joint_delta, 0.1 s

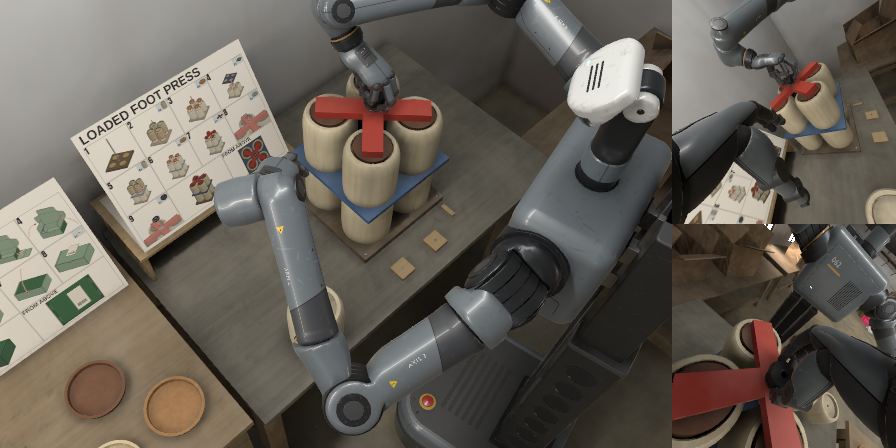R joints 99 45 -82 78 139 -109 -117, 522 -95 374, 0 -1 -100, -100 9 0, 39, tips 16 19 123, 26 74 124, 6 74 124, -13 40 61. L joints 25 61 6 118 105 -88 -27, 499 230 403, 5 -17 -98, -30 94 -17, 96, tips 17 13 122, 29 -106 123, 6 -107 124, -13 -40 66. Torso joints 668. Base. Camera 33 743 1399, 31 -44 -84, -82 -58 0

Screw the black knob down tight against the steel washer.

R504577480551556640687485t503517497i499491499m500491498r500500498 L499500501501501500500500t500500500i500500500m500500500r500500500 B500500500
